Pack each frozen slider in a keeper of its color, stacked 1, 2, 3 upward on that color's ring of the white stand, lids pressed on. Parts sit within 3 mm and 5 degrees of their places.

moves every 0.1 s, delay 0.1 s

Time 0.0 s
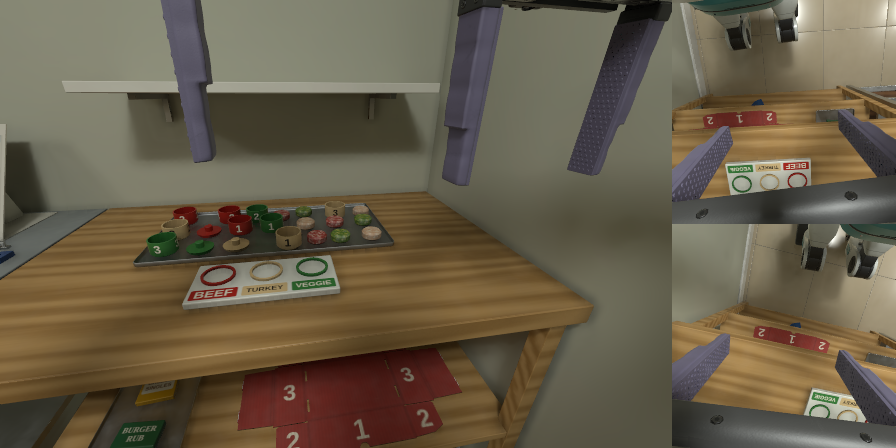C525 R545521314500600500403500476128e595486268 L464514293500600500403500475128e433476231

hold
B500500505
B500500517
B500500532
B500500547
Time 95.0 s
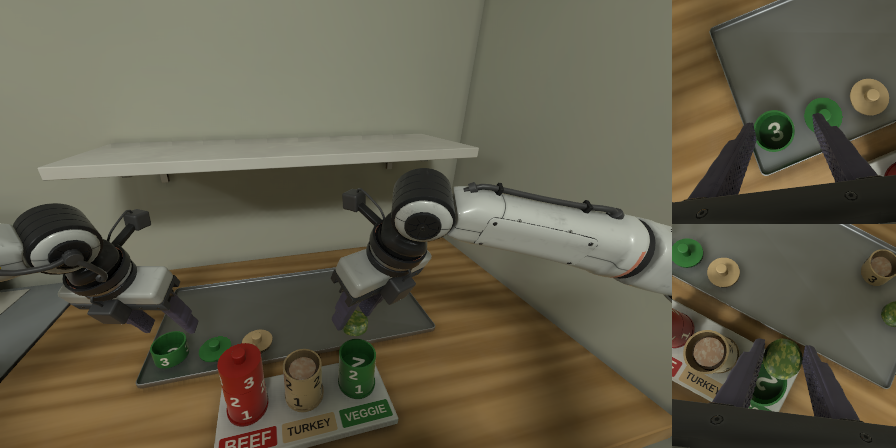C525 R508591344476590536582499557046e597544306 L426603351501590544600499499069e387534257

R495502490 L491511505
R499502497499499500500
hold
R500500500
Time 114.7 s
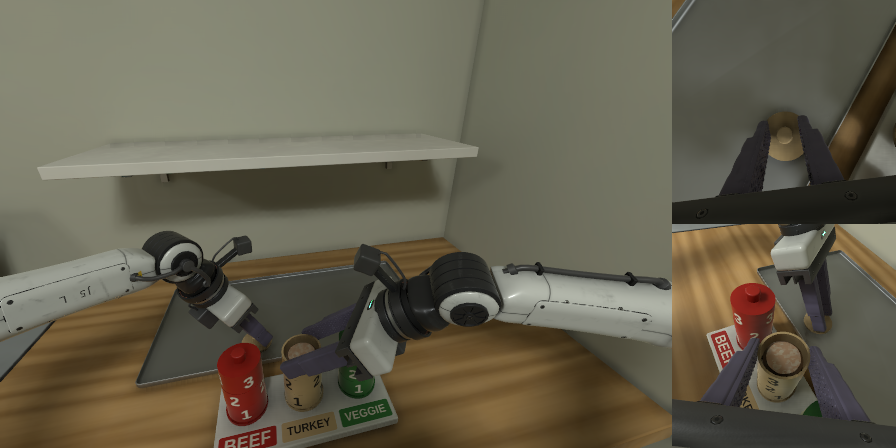C525 R487595330428564526534500594059e610555298 L464616360527590535578500438034e405548274

hold
hold
R500498500 L500499500
R500489500 L500492500500500500496
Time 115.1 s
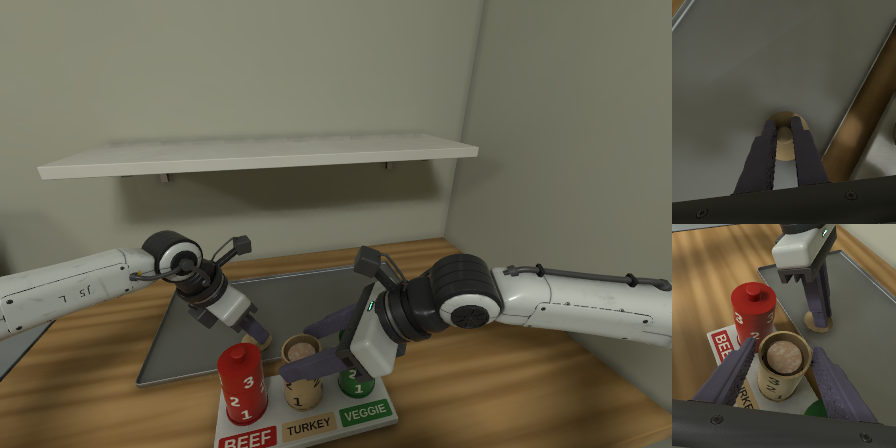C525 R487595330428564526534500594068e610555298 L464616360527590535578500438018e405548274

R501478501 L501483499
R508469502499503499500 L503475497
R517465504498506497500e506479497 L506471495500499500500
R529465506498510495500e510476492 L510468492500498500500e500488499
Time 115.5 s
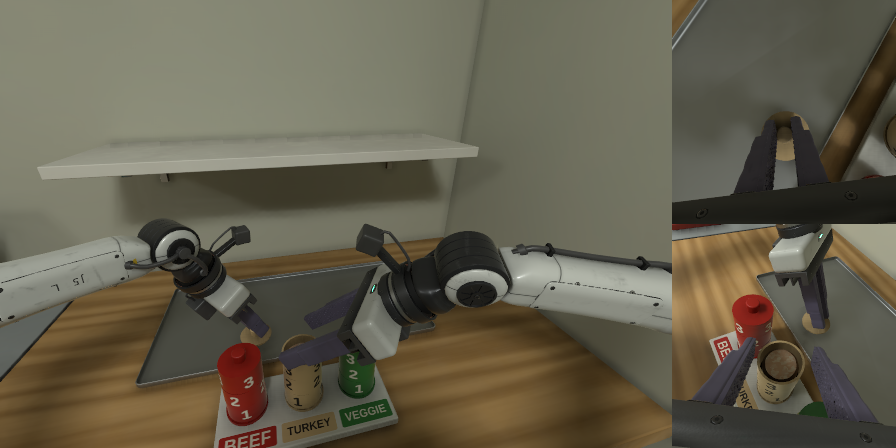C525 R490584331430565528537500593068e611549297 L465608359527590535579500438018e405542273

R539469509497514493500 L514468489500498500500e502478498
R543474510496516493500 L517471487499497500500
R543477511496517493500 L520472485499496500500
R544481511495517494500 L522476482500496500500
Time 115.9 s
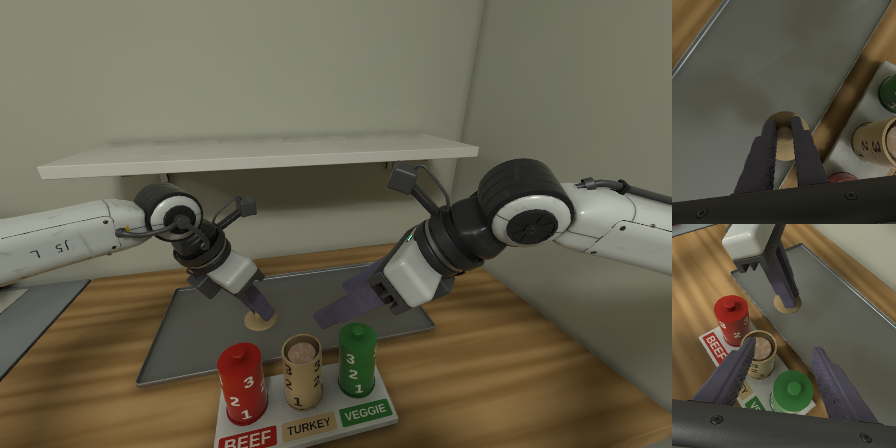C525 R507571334443573538556500583068e616541292 L471594354526590536581500442018e406533272

R544485510495516494500 L523479481500496500500
R544489510495516494500 L525482479500496500500
R543493510494516494500 L527486479500496500500
R542498510494515494500e506494492 L526491479499495500500
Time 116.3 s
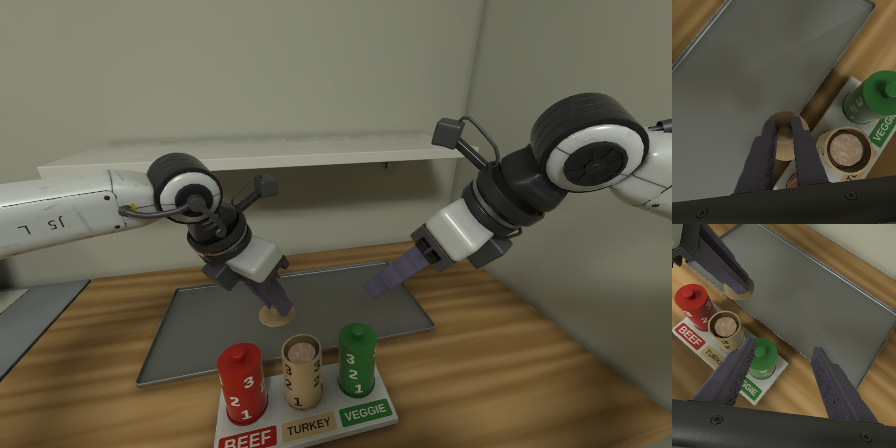C525 R523565338458579544572500569068e619539289 L480586347523590537584500446018e408528272

R539502509494514495500e508497491 L525495480499495500500
R532507507495512497500e505499493 L521500483500496500500
R524509505497509497500 L515503488
R513506503498505498500 L508503494500499499500
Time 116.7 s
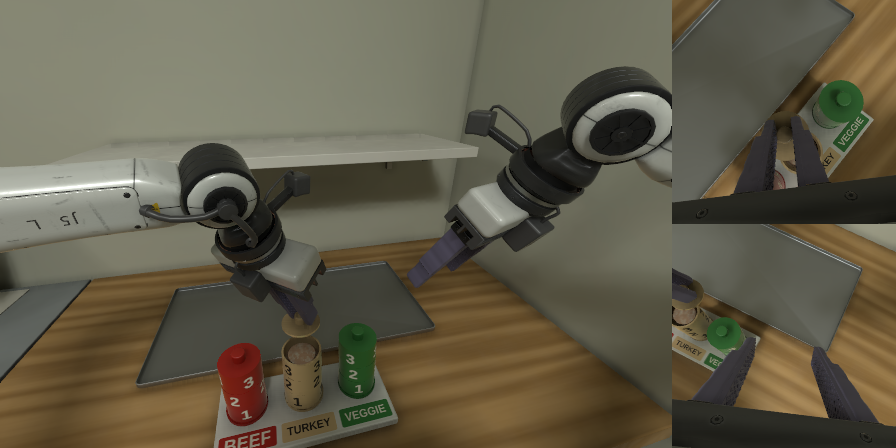C525 R541567342473586544586501551068e623539284 L492584337520590539588501453018e413523273

hold
hold
hold
L497502494
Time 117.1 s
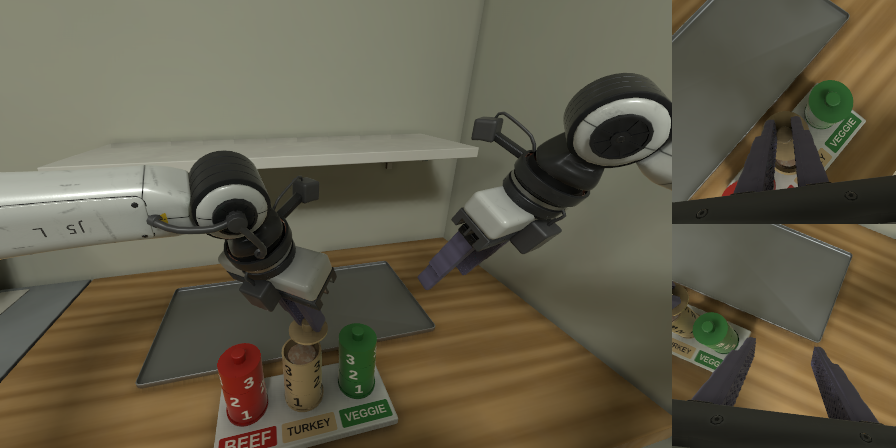C525 R543568343475587543587500549068e623539284 L493585336521590539588500453018e414523273

L494504488
L493505489
L495506492
L498507495
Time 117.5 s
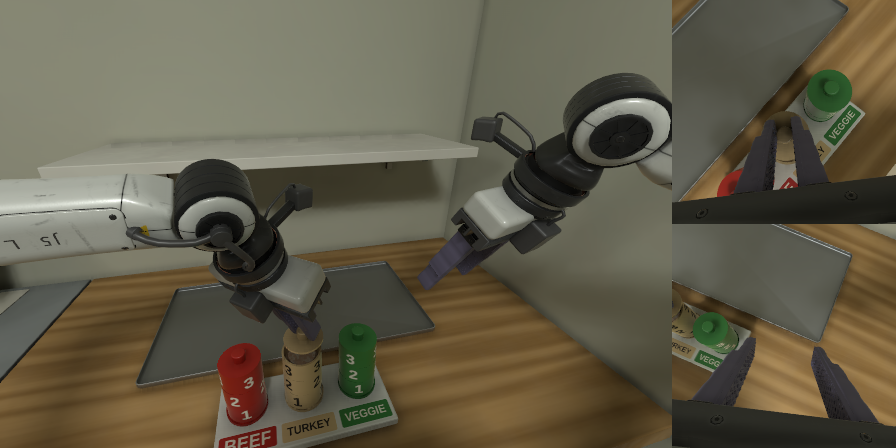C525 R543568343476587543587500549068e623539285 L491586333521590539588500453018e410523271

L499507498
L500507500
L500507501
L500508500
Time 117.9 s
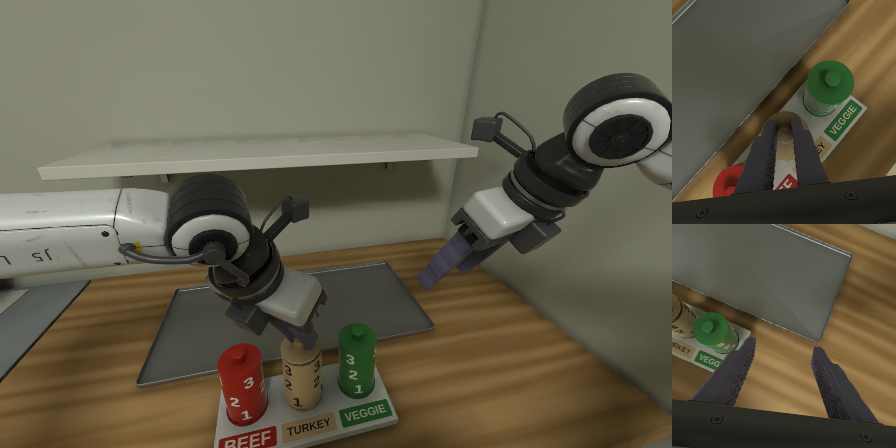C525 R543568343475587543587500549068e623539284 L490590332521590539588500453018e409524272

L500509499
L500514499
L500518500
L499520499
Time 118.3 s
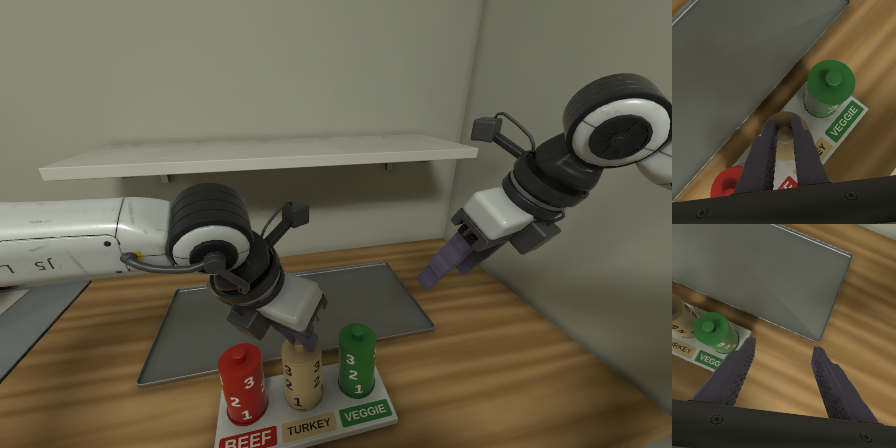C524 R543568343475587544587500549068e623539285 L491590332521589541588500453018e409525272

L499521499
hold
hold
L500516499
L500511499
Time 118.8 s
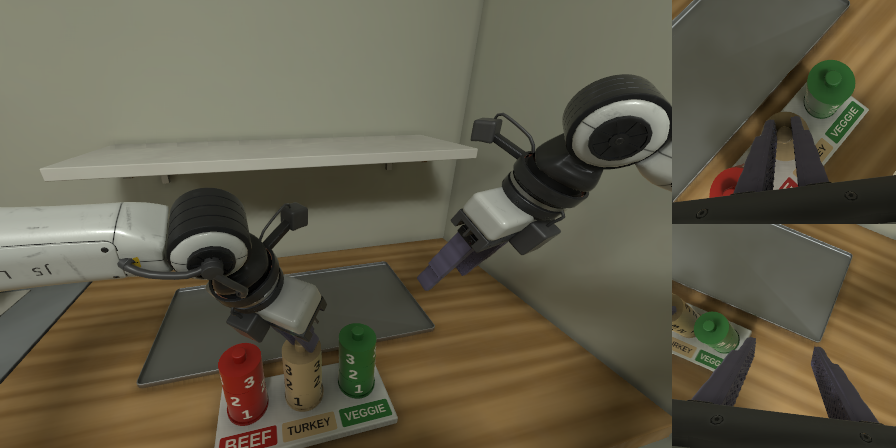C524 R543568343475587544587500549068e623539285 L491590332522588541588500453018e409525272

L500507499
L500503499497500501512
hold
hold
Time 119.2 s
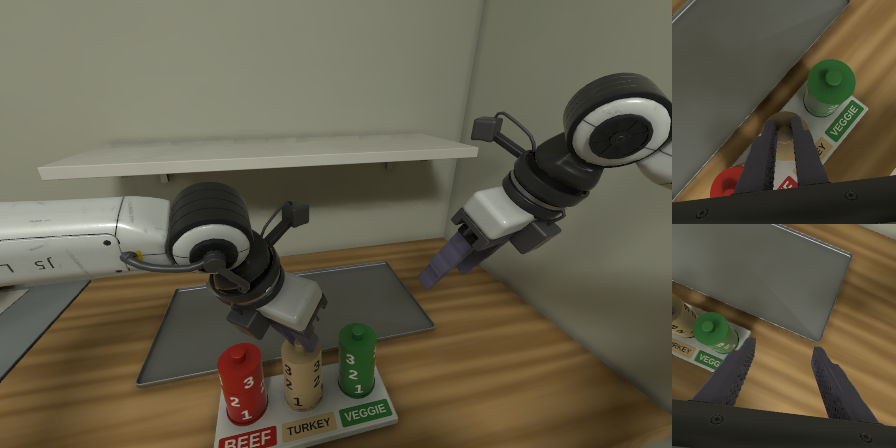C525 R543568343476587543587500549068e623539285 L490590332521589540589500453018e409525272

hold
L499501500
L499490500
L496478499
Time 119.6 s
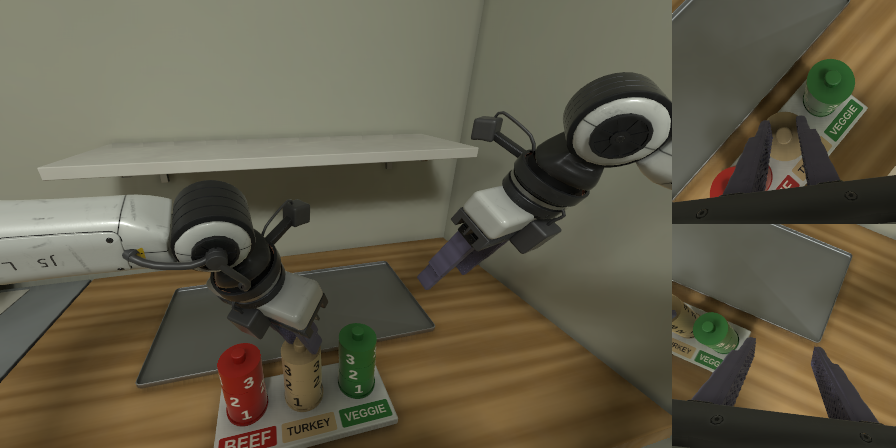C525 R543568343475587543587500549068e623539284 L490589332521590539588500453030e410524271

L484472496501497500500
L470474491501494500500
L459478488501493500500e471489474
L454482487501493499500e468492470
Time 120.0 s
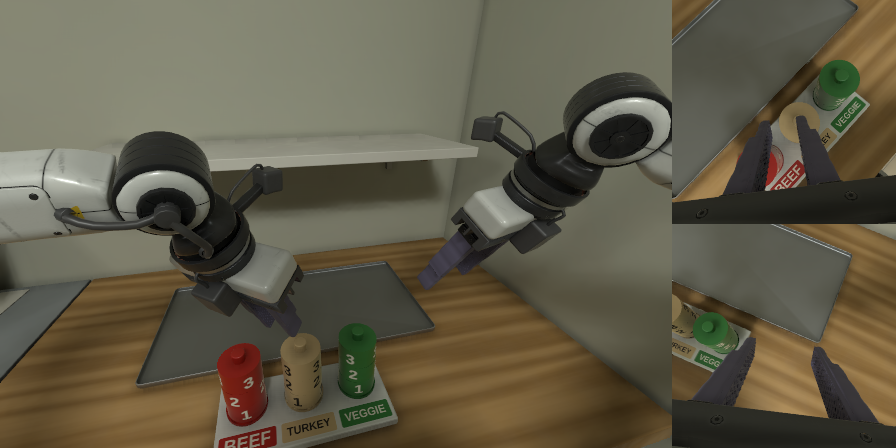C525 R543568343475587543587500549068e623539284 L479577328518589542592500460030e401519264

L451484487501492500500
L450486486500491500500
L451488486500491500500
L450489486501491500500
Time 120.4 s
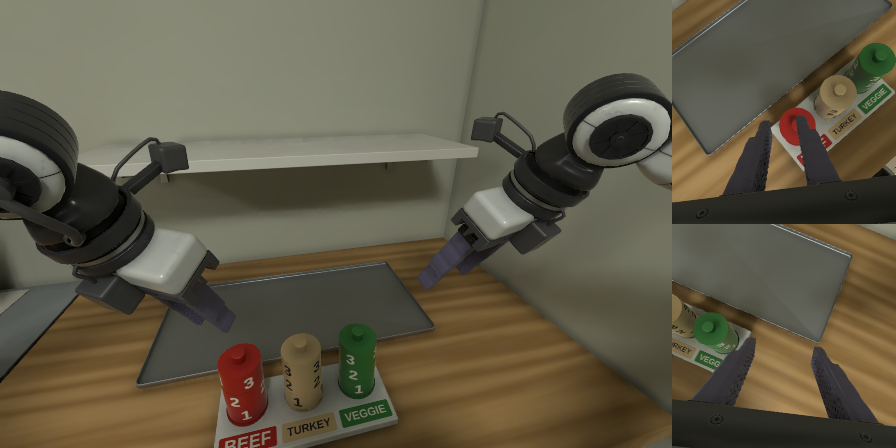C525 R543568343475587543587500549068e623539284 L457571322513588545596500472030e387519249

L449490486501491500500
L449492486501492500500
L449494486501492500500e481509463
L449496486501491500500
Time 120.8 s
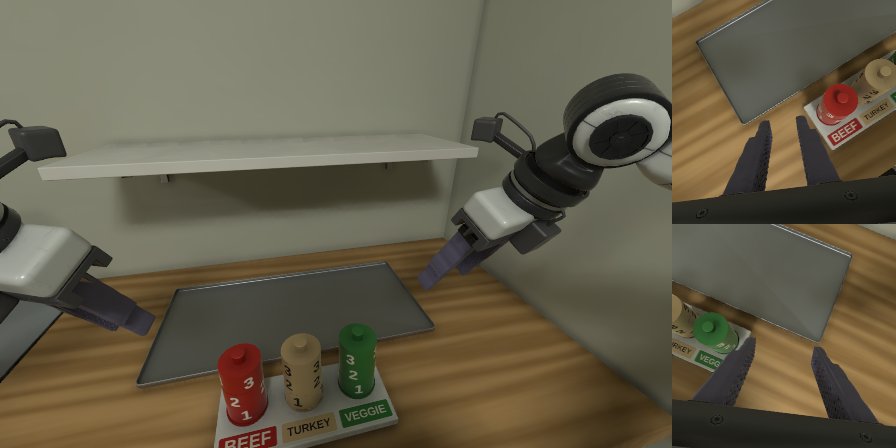C525 R543568343475587543587500549068e623539284 L435567316508587548599500484030e376524232

L451498485500491500500
L454500487500492501500
L462502490501493501500
L472503492501495501500
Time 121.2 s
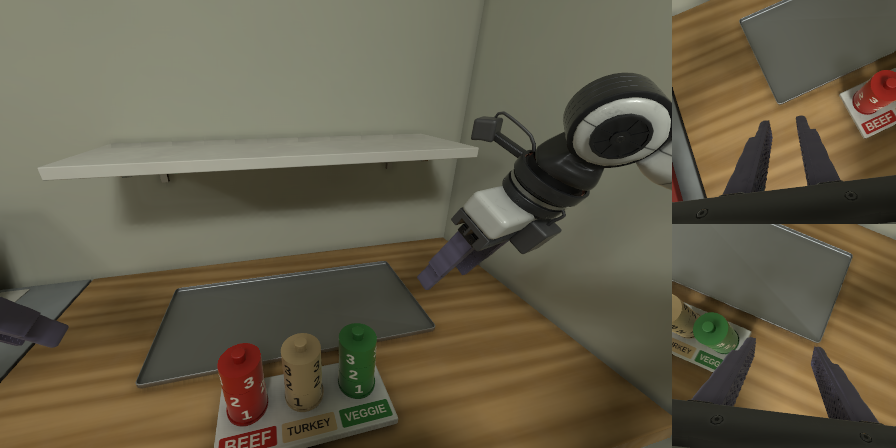C525 R543568343475587543587500549068e623539284 L415567310502586550600500496030e371531219

L486502496500497500500
L496501499
hold
hold
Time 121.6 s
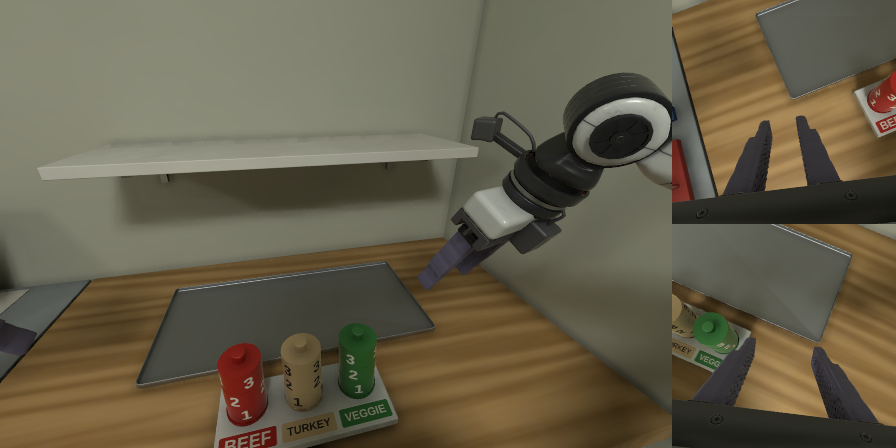C525 R543568343475587543587500549068e623539284 L411567309501586550600500499030e370532216

hold
hold
hold
hold
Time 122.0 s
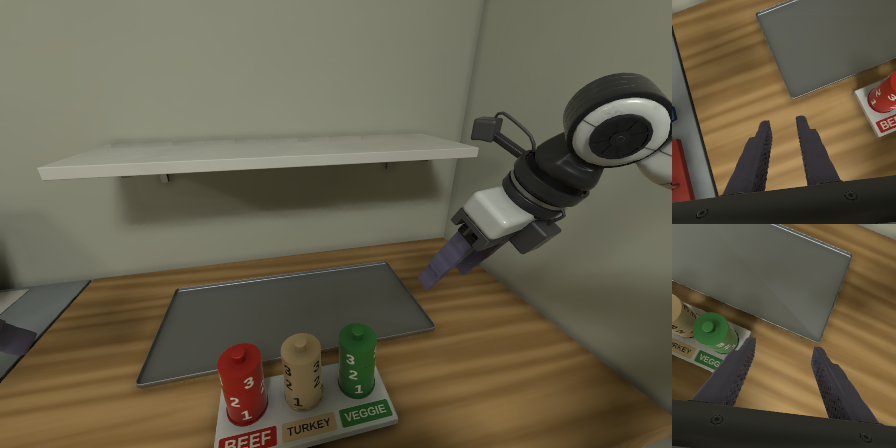C525 R543568343475587543587500549068e623539284 L411568309501586550600500499030e370532216

hold
hold
hold
hold
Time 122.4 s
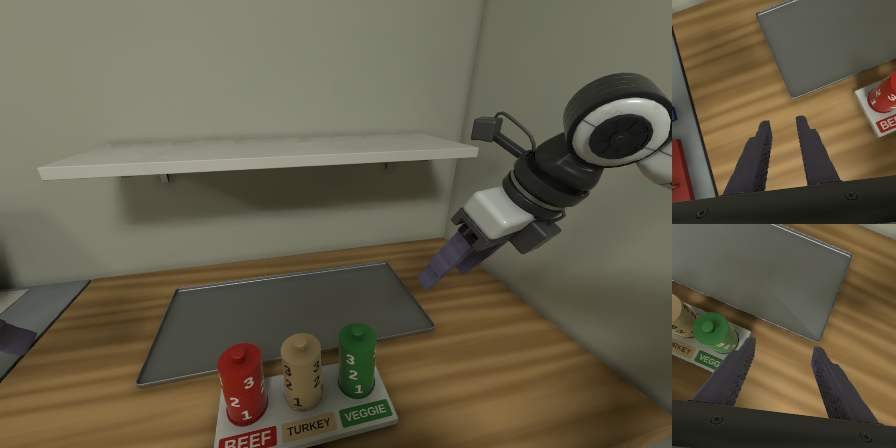C525 R543568343475587543587500549068e623539284 L411567309501586550600500499030e370532216

done
